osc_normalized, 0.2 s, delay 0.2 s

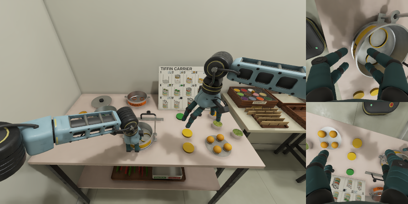R 443 -301 242, 0 0 -100, 0 100 0, 112, tips 19 -66 131, 19 66 131, -19 66 131, -19 -66 131. L 520 -34 67, 21 -9 -97, 93 -29 23, 38, tips 18 28 131, 19 -27 132, -19 -27 132, -19 26 131. Base. Head -14 38. Camera 138 -24 608, 77 -20 -61, -25 -97 0

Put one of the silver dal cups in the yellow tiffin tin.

[0.000, 0.000, 0.000, 0.000, 0.000, 0.000, -1.00, 0.000, 0.000, 0.000, 0.000, 0.000, 0.000, 0.000, 0.000, 0.000, 0.000, 0.000, 0.000, -0.108, 0.169, 0.171, -0.021, 0.080, 0.271, -0.18, 0.000, 0.000, 0.000, 0.000, 0.000, 0.000, 0.000, 0.000, 0.000, 0.000, 0.000, 0.000, 0.000, 0.000, 0.000, 0.000, 0.000]
